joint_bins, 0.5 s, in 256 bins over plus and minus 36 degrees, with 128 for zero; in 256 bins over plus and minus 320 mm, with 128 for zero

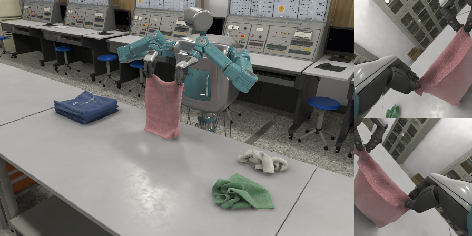R joints 93 34 -59 130 56 -103 69, 460 -94 1124, 19 4 -98, 96 21 19, 1, tips 17 33 125, 21 49 125, 5 48 124. L joints 88 34 -53 131 54 -106 66, 460 106 1122, 19 -3 -98, -96 20 -19, 0, tips 16 -35 125, 22 -50 126, 8 -50 125. Torso joints 287. Base. Camera 1632 934 1598, -73 -53 -42, -59 81 0

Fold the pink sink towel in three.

158 134 116 133 151 133 144 0 128 128 128 128 128 128 128 128 128 157 135 116 132 151 133 145 0 128 128 128 128 128 128 128 128 128 128 128 128 128
